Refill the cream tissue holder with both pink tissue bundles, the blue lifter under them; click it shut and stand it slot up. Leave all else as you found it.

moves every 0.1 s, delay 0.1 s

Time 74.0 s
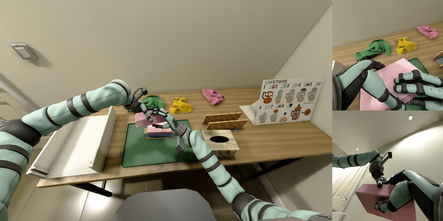C546 R485597330405521524491409541054t513505604i518571606m503571605e567624251 L480600337557578474520456412081t513511602i517409602m504410605e395566291 E496543

Rt500501500
Lt498496501i500506502m500508501
R509497497
R523494493
R538488490
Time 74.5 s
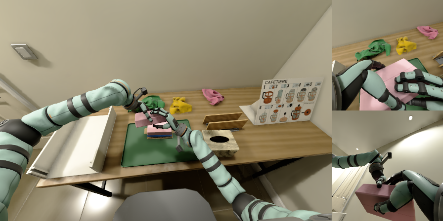C546 R488597329405521524491409541054t513506604i518572606m503572605e571624249 L480599337557578474520456412081t512512602i517410603m504411605e395566291 E496543

R548481488 Lt500494501m500506501
R547480488 L504506502504502501500
R538481490 L509520509511505502500
R524486493e521492496 L513533516517507502500
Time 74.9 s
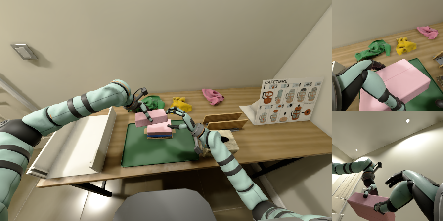C546 R507590324405521524491409541054t513506604i518572606m503572605e586620244 L481602338556579476518460410081t512510602i517410603m504411605e396570291 E496543

R510493497e511495500 L515541520521509502500
Re501499501 L515542520521509502500
R499498499 L513537516519508502500
L509525510514506502500
